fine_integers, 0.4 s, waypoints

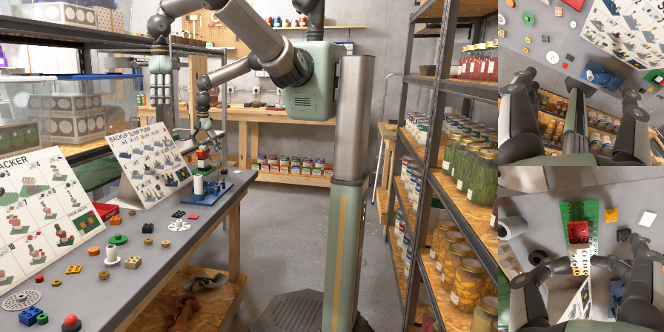R 633 -124 128, 2 -2 -100, -99 -15 -2, 27, tips 0 -24 129, 23 77 145, 0 21 129, -23 78 145. L 464 388 398, 0 -1 -100, 54 -84 0, 126, tips 0 76 145, 23 -74 147, 0 -74 147, -23 -74 147. Base. Camera -353 1418 502, 42 -87 -25, -90 -43 1
63299,-12443,12811,23785,-20476,487,2726,0,-2437,12857,2303,7738,14516,0,2059,12941,-2303,7780,14542,46389,38782,39777,30077,8863,-53,12610,0,7573,14487,2303,-7404,14655,0,-7404,14655,-2303,-7405,14655,0,0,0

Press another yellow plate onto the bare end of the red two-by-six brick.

62890,-12733,15766,23124,-21178,493,3600,0,-2684,12944,2303,9571,13556,0,2439,13045,-2303,9312,13685,46413,38779,39739,30088,8866,-58,12610,0,7574,14486,2303,-7404,14655,0,-7405,14655,-2303,-7405,14655,-1,-8,-4
